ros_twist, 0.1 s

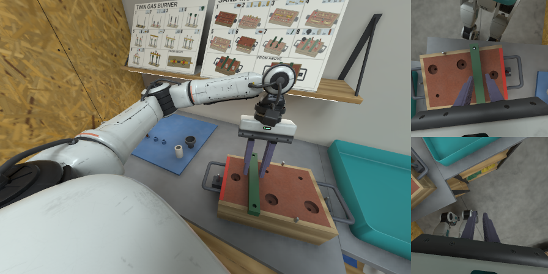R 330 -300 198, 0 1 -100, -26 -97 -1, 20. L 426 143 139, -17 -11 -98, -52 86 0, 36. Base. Head 45 38. Camera 132 60 478, 56 55 -61, 70 -71 0

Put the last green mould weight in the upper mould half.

right_twist: {linear: {x: 0.000, y: 0.000, z: 0.000}, angular: {x: 0.00, y: 0.00, z: 0.00}}
right_gripper: {position: 0.020}
left_twist: {linear: {x: -0.032, y: 0.211, z: 0.030}, angular: {x: 0.12, y: -0.17, z: 0.37}}
left_gripper: {position: 0.036}
cmd_vel: {linear: {x: 0.000, y: 0.000}, angular: {z: 0.00}}
head: {pan: 0.00, tilt: 0.00}
